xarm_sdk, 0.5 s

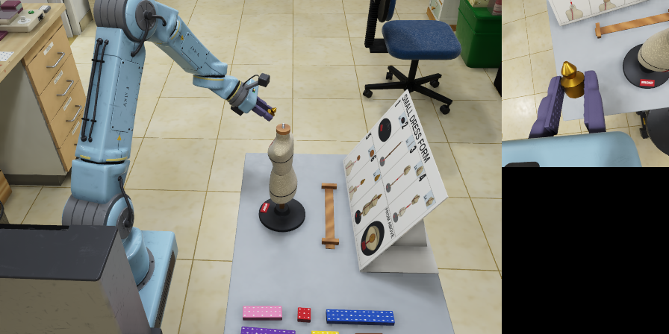R 479 -327 235, -2 -77 -64, -100 3 0, 24. Base. Camera -571 -374 971, 75 7 -66, 7 -100 -3
arm.set_servo_cartesian([479.3, -327.0, 235.3, -179.6, -50.0, -91.8])
arm.set_gripper_position(279)
base.move(0.0, 0.0, 0.0)

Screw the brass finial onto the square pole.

arm.set_servo_cartesian([410.8, -360.1, 304.8, -181.8, -76.8, -113.7])
arm.set_gripper_position(0)
base.move(0.1, 0.0, 0.0)
